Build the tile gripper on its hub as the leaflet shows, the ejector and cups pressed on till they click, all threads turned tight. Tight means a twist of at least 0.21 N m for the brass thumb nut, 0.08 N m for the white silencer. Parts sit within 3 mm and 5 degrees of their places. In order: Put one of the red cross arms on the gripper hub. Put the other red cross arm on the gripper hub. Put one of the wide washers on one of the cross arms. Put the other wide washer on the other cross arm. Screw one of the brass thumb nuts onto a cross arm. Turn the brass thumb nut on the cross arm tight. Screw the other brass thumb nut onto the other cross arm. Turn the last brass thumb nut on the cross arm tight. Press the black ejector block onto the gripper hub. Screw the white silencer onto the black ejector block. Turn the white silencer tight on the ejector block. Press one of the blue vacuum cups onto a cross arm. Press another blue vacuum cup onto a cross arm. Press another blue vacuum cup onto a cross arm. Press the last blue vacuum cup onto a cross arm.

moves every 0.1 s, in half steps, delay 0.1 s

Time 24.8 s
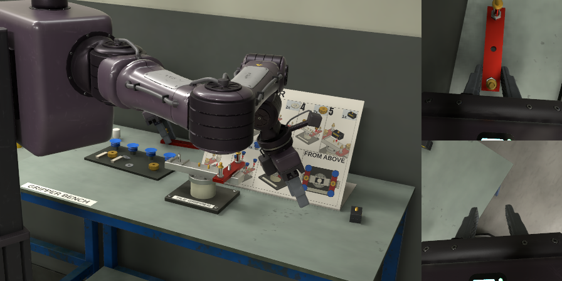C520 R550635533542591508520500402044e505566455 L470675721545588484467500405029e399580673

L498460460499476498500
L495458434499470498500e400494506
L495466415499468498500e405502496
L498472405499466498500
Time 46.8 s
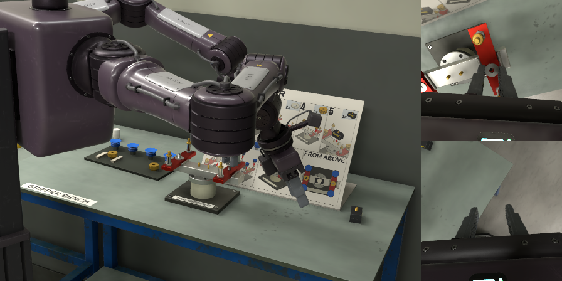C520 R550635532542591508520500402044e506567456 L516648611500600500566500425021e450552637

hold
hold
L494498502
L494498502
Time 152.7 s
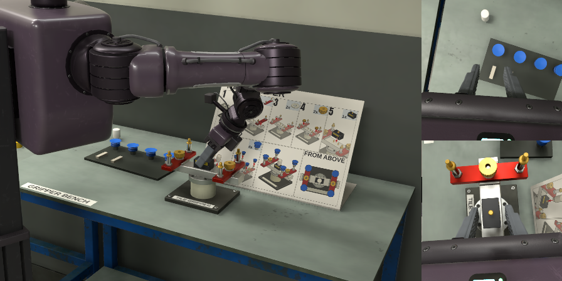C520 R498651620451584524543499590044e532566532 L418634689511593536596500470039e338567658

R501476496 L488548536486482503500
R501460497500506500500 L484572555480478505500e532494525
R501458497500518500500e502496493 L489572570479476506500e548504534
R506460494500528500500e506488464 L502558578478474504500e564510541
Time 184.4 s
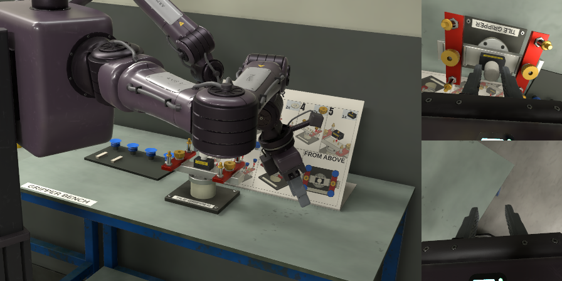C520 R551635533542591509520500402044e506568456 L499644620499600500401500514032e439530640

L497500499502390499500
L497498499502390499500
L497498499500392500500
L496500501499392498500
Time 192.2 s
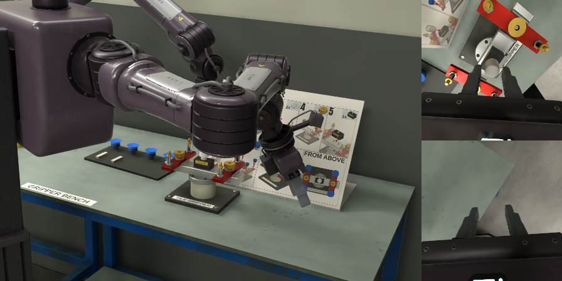C520 R551635533541591509520500402044e506567456 L498639621500600500504500400047e436528642

L456480548500480489500
L438500565500478489500e432512571
L429514574501476491500e423534583
L430518576501476491500e416550581
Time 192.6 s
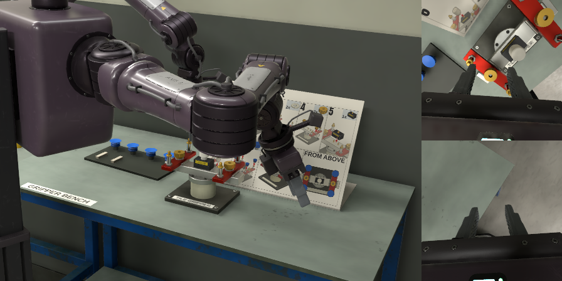C520 R551634533542590509520500402044e506567456 L486638634508600502521500402051e420529656

L432518576503476490500e410546568
L429516574503476490500e407544555
L429514574503476490500e402548546
L430516576505476490500e397560539
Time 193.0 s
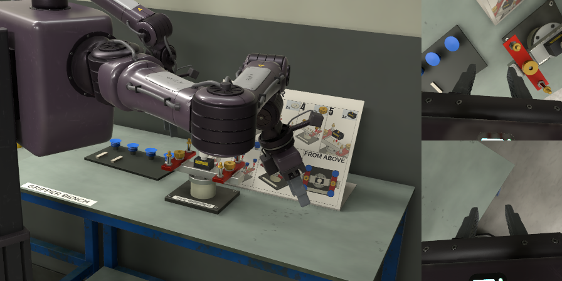C520 R551635533542591509520500402044e506567456 L471642650515599505538499408051e398540670

L430518576506476492500e396566529
L430516578506476492500e395566516
L430516578506478492500e397556503
L428516577506478492500
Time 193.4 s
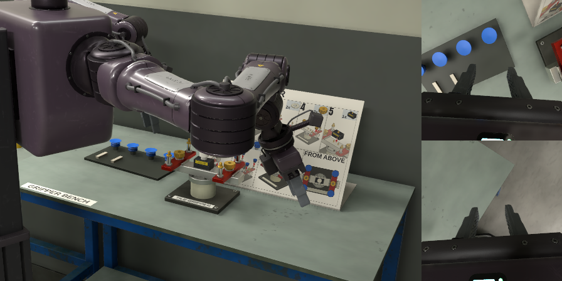C520 R551634533542591509520500402044e506567456 L456646668520597512554500416051e374553673

L430516576507476491500
L430514576508476493500
L430516576508476493500
L430516576508476493500
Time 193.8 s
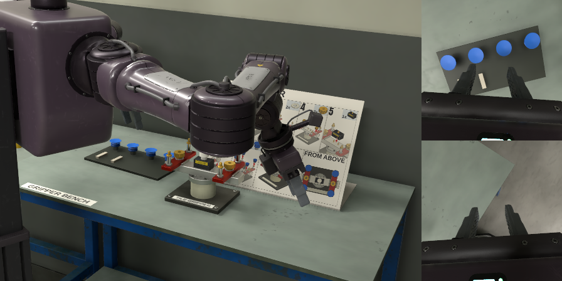C520 R551634533542591509520500402044e506568456 L441649685523595521568500427051e354562668

L431522574508474493500
L438534569508474493500
L452544551508478493500
L475544526507482495500
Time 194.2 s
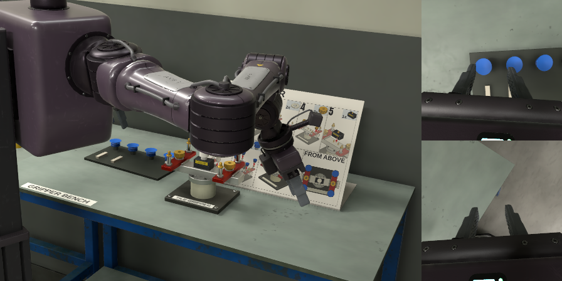C520 R551634533542590509520500402044e506567456 L428657699523592531580500441051e343567662

L493532509506488498500
L500514500
L499502498
hold
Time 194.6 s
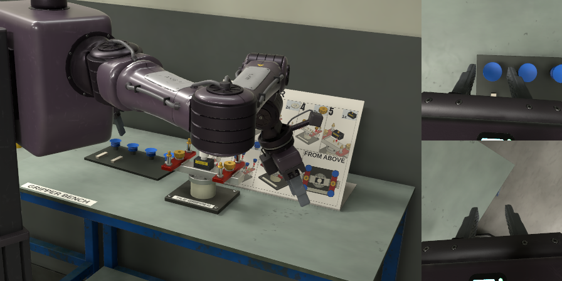C520 R551635533542591509520500402044e506567456 L427661701522591534584500445051e344567662

hold
hold
L499498498
L503498497
hold
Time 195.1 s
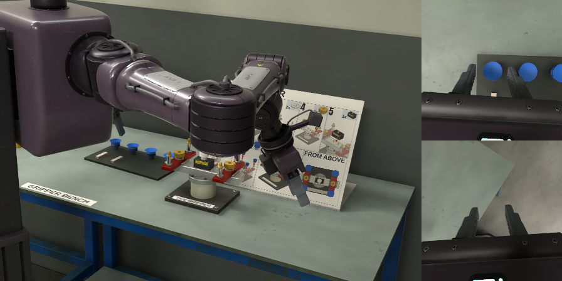C520 R551634533542591509520500402044e506567456 L427661701522591534583500445051e344567662

hold
hold
L499512498
L499528498499500498500
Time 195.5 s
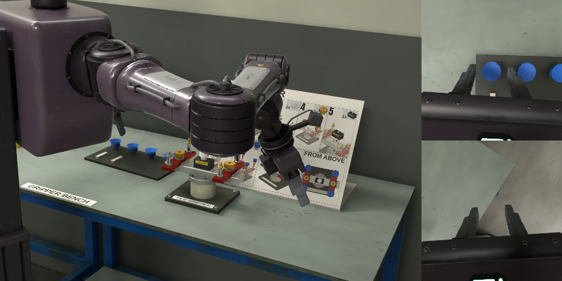C520 R551634533542591509520500402044e506567456 L427662700522591534583500445051e345567663

L499538498
L499540498e515506507
L499530498e513506508
L499518498e510504505
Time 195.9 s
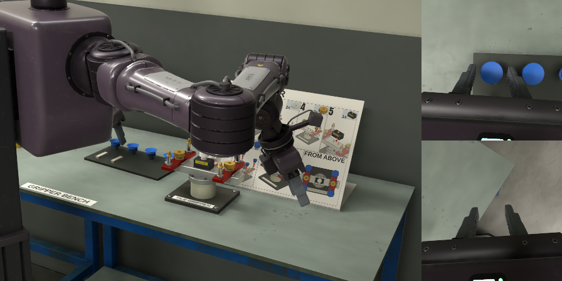C520 R551635533542591509520500402044e506568456 L427671700523591534583500445051e347568665

L499506498
hold
hold
L500498500500500500460
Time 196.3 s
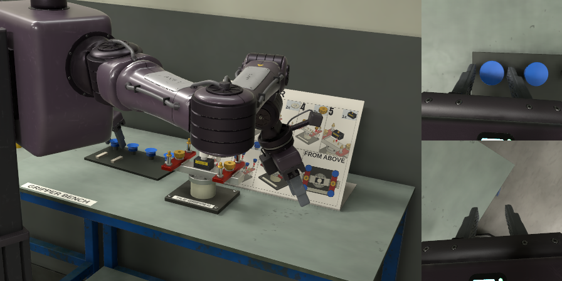C520 R551634533542591509520500402044e506567456 L427672700523591534583499445051e348569665

L500498500500500500460
L499498498500500500460
hold
hold
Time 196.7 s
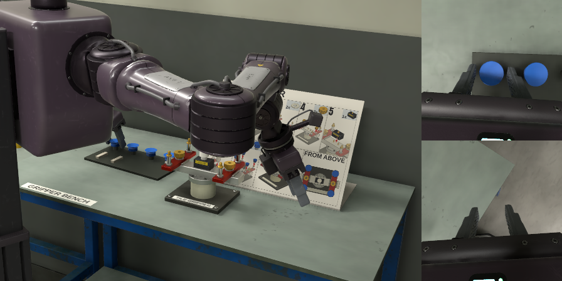C520 R551634533542591509520500402044e506567456 L428672700523591534583499445037e348569665

L497500499500500500463
hold
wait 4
L498486501
L499468498
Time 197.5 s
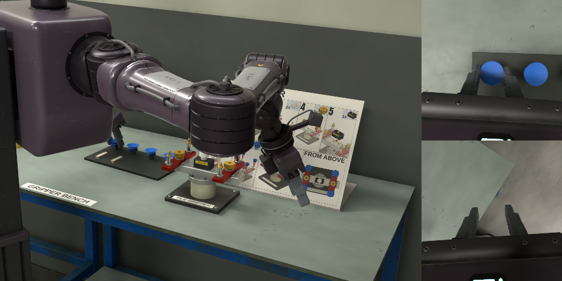C520 R551635533542591509520500402044e506568456 L427671700523591533583500445035e347568665

L507444491500506500500
L516432479500512500500
L533436456500516500500
L551452435500516500500
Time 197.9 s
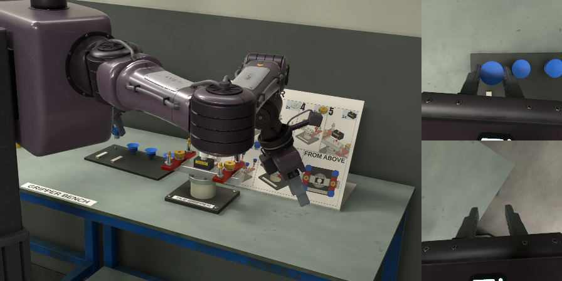C520 R551634533542590509520500402044e506567456 L431658695525591532579499439035e344568663

L562464425500516500500
L565472421500516500500
L565474419500516500500
L564474418500516500500e575478532
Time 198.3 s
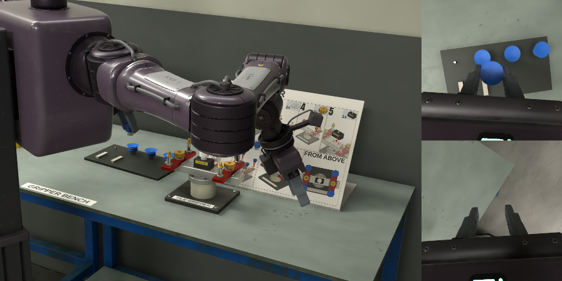C520 R551635533542591509520500402044e506567456 L446651679529591529571500429035e355566669

L564474418500516500500e583478530
L563474420500516500500e588480526
L562474418498516501500e592480520
L565474419500516500500e603476514
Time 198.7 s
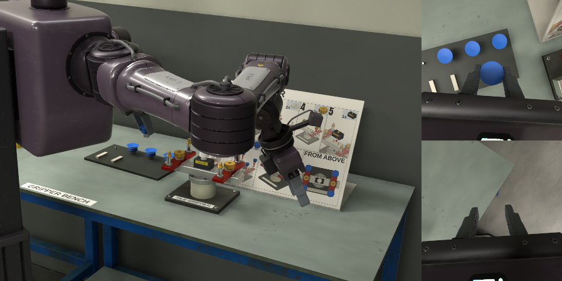C520 R551634533542590509520500402044e506567456 L460646661532591525562500421035e373561674

L565474419500516500500
L563474420500516500500
L563474420499516498500
L562474418499516498500
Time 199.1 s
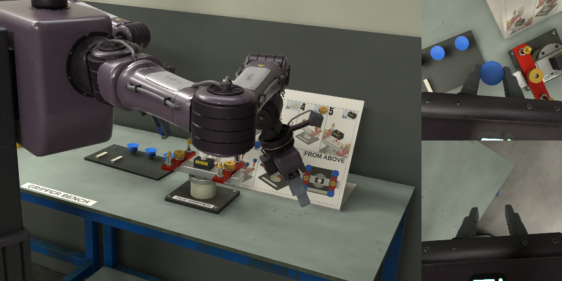C520 R551635533542591509520500402044e506567456 L475640643535591521552500414035e396557674

L562474418500516500500e599478475
L563474420500516500500e598472465
L563474420499514498500e589460457
L561474421497514499500e581462452
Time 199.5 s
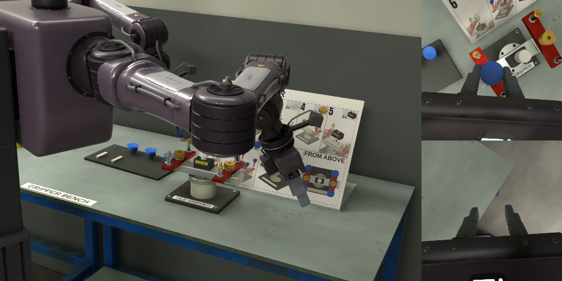C520 R551635533542591509520500402044e506567456 L489635625537591517542500409035e417550667

L561472421500516500500
L561472421500516500500
L561478421499516498500
L558486426499518498500
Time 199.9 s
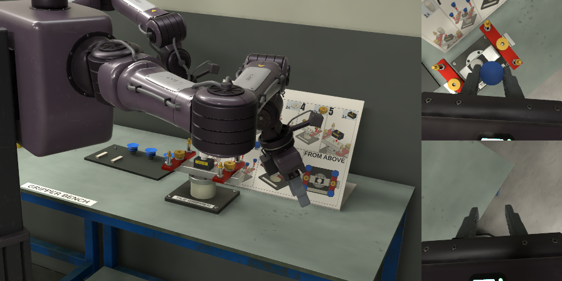C520 R551635533542591509520500402044e506567456 L503630608539591512530500405035e433546655

L543516442499518498500
L524544466499514498500
L508542487499508498500
L499524498
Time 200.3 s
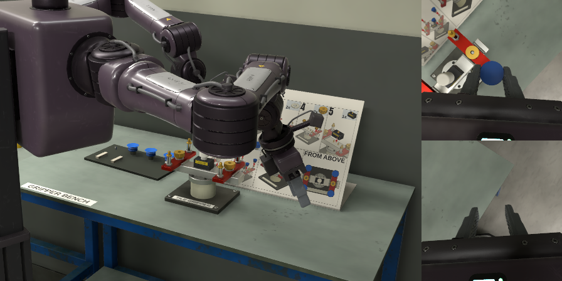C520 R551635533542591509520500402044e506567456 L511636599540591508520499402035e440550650

L496510499
L496502499
hold
hold
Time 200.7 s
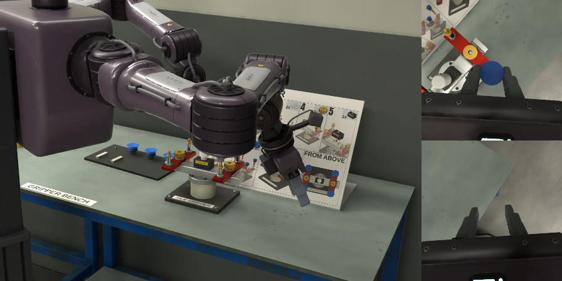C520 R551635533542591509520500402044e506567456 L510638599540591508520499402035e441551650

hold
hold
L496498501
L496498501
L496498501
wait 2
L498500501501502502500
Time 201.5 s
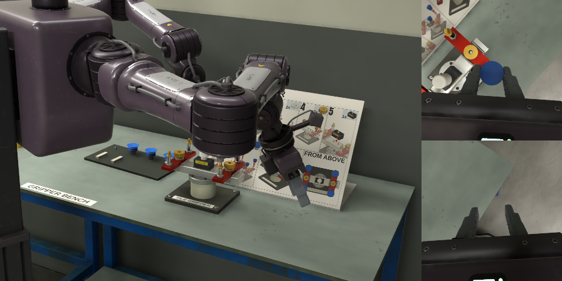C520 R551635533542591509520500402044e506567456 L510638599540591508520499402035e440551650

L498504501
L498504501
L496504501
L496506501
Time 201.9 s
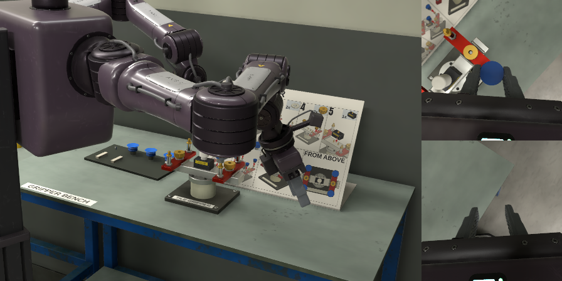C520 R551635533542591509520500402044e506567456 L510638599539592507519500402035e441552650

L496506499
L496504501
hold
hold
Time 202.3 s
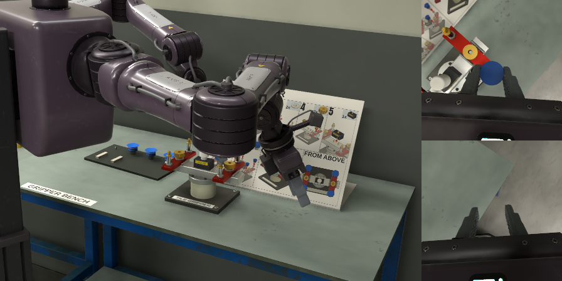C520 R551635533542591509520500402044e506567456 L510640599539592507519500402035e441552650

hold
L496508499
L496516499e506504494
L498520501
L496524501
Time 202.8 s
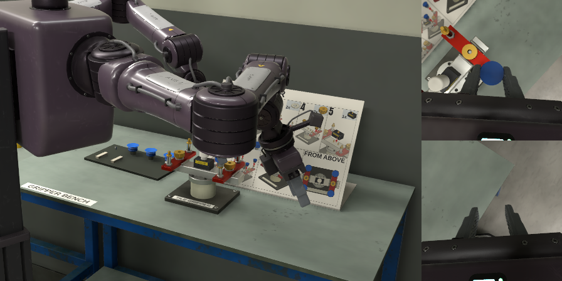C520 R551635533542591509520500402044e506568456 L510641599540591508519500402035e441552650

L496526501
L496522501
L496508501
L496494501
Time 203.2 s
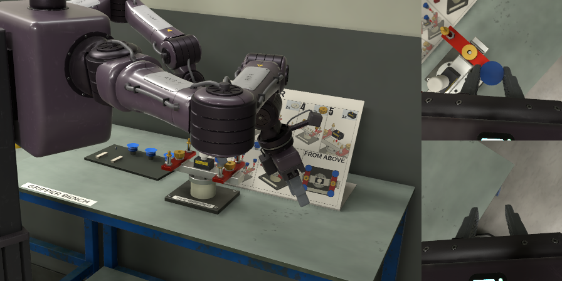C520 R551635533542590509520500402044e506568456 L510641599541591508519500402035e441552650

L496492501
hold
hold
hold
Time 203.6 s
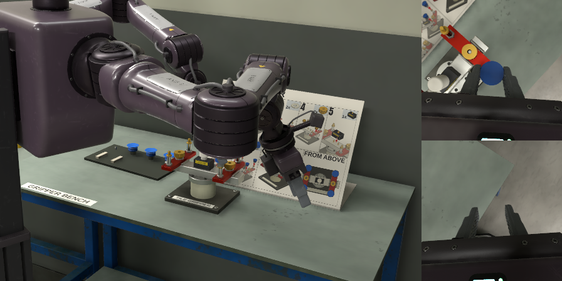C520 R551635533541591509520500402044e506568456 L510641599539592507519499402035e441552650

L496492501502500499517
hold
hold
hold
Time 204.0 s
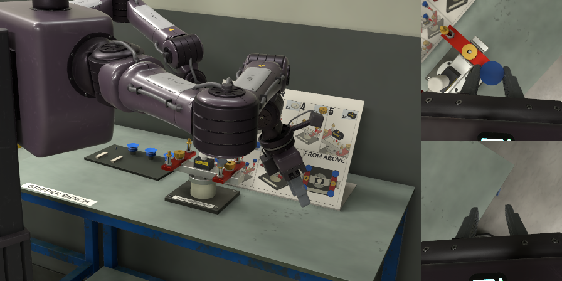C520 R551635533542591509520500402044e506568456 L510641599539592507519500402035e441552650

L496492499
L497498499500500500500
L497496499
L497482499
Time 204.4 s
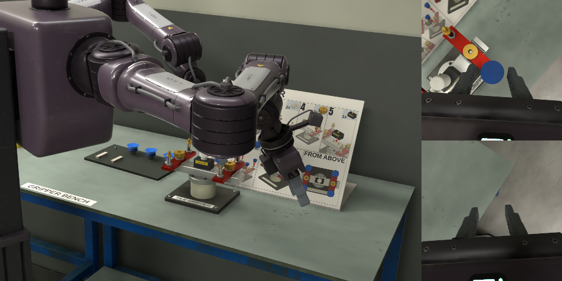C520 R551635533542591509520500402044e506568456 L510640599539592508519500402052e441552650

L493464505500498500500
L475466520500492500500
L453478536500484500500
L433498556500480500500
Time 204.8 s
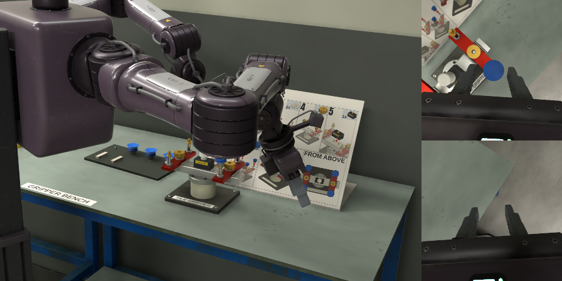C520 R551635533542591509520500402044e506568456 L507634602539592509524500403052e437548653

L422518566500480500500
L417528570500480500500e440506547
L417526570500480500500
L417526570501480502500
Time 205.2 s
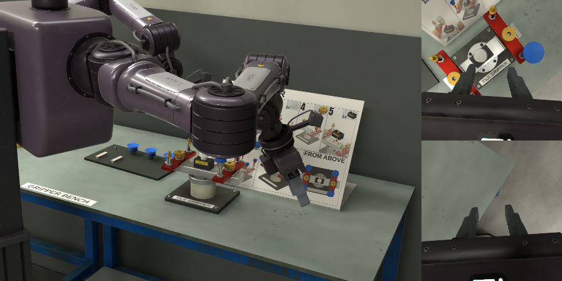C520 R551634533542591509520500402044e506568456 L491638617537592515538500408052e423549664

L419526570501480502500
L419526571500478500500
L420526573500478500500
L426526578500480500500e403516526
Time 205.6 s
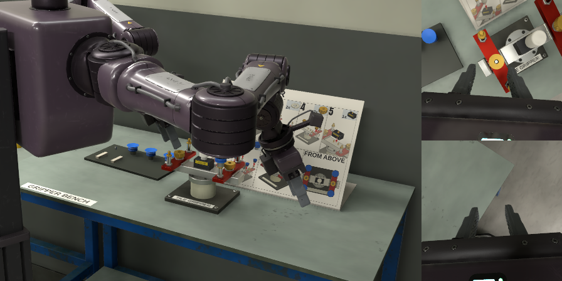C520 R551635533542591509520500402044e506568456 L473644632534592521553500415052e404554672

L432524582501480502500e400514519
L436522587501478502500e393518511
L441522591500478500500e394520502
L450522597500480500500
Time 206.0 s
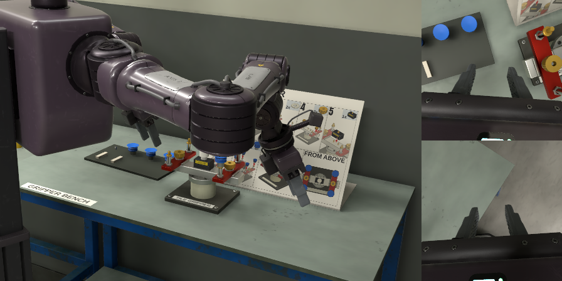C520 R551635533542591509520500402044e506568456 L458649651530592526566500424052e380558675

L455520599500480500500
L457520600500480500500
L462518601500480500500
L464518600500480500500
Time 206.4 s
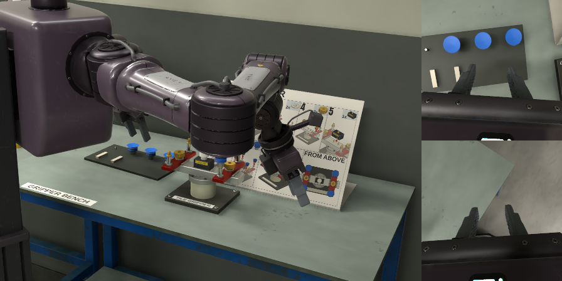C520 R551634533542591509520500402044e506568456 L449654673526592530576500435052e363562672

L466520595500480500500
L474526569503482501500e498504501
L484528540502486499500e510498505
L493518517e508500504
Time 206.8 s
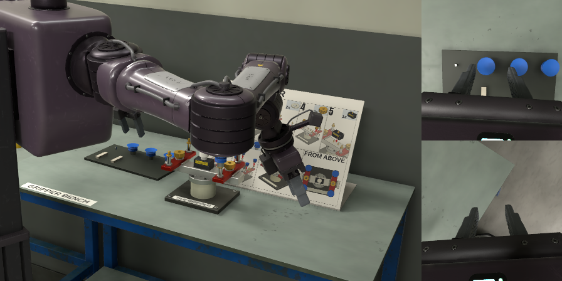C520 R551634533542590509520500402044e506567456 L443659690521592533585500447052e361564671

L497506503500498500500
hold
L499496498
L499500498
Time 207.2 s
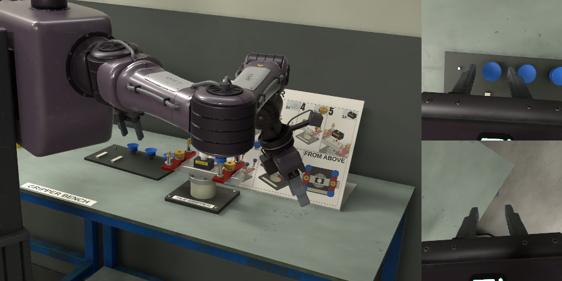C520 R551634533542591509520500402044e506568456 L442661692520592533586500448052e361564671

L501512497
L501526497e510516503
L499538498
L497540499
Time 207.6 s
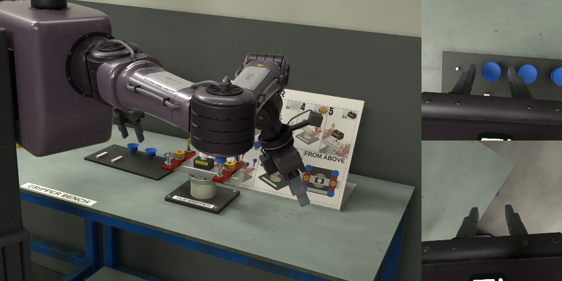C520 R551634533542591509520500402044e506568456 L443665692520592533586500448052e362566672

L499530498
L497518499
L497508497
hold
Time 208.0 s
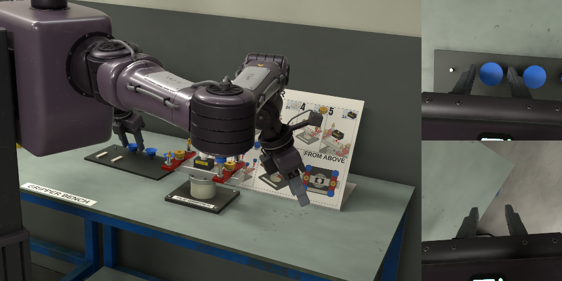C520 R551635533542591509520500402044e506568456 L443671692520592533586500448052e364568672

hold
L500500500502500499460
L500500500502500499460
L497498499500500500460
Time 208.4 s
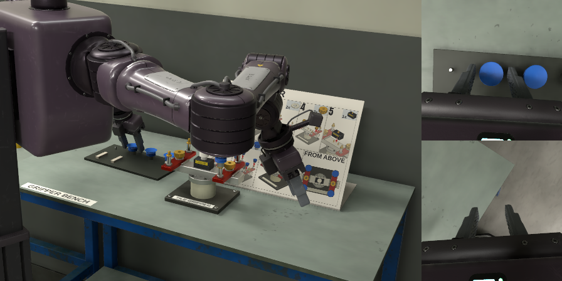C520 R551634533542591509520500402044e506568456 L443672691520592534586500448052e364568672

hold
L499498498500500500462
hold
hold
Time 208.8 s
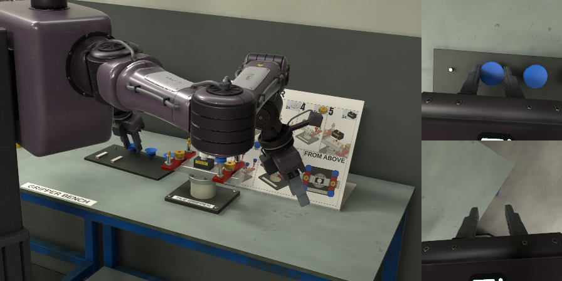C520 R551634533542591509520500402044e506568456 L443672691520592534586500448035e364568672

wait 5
L499498498
hold
hold
L499484496
L502468495
L514452480500506500500
